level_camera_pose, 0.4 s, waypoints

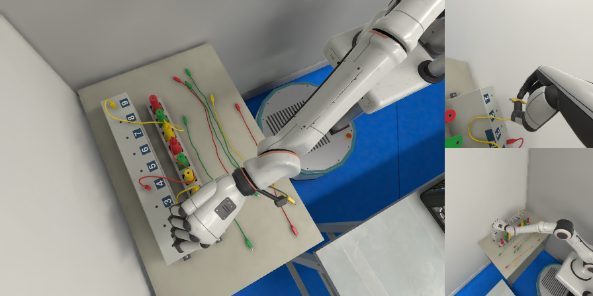R -60 649 14, -66 75 -3, -42 -40 -81, 0, tips 25 52 154, 26 79 157, 9 64 89, -14 62 79, -31 60 72. Base. Camera 891, 7 95 31, 100 -7 0
R485662254434575497458460419000t500500500i500500500m500500500r500500500l500500500 B500500500

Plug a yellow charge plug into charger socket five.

R459670282421559517460473412000t503522489i505479487m500499501
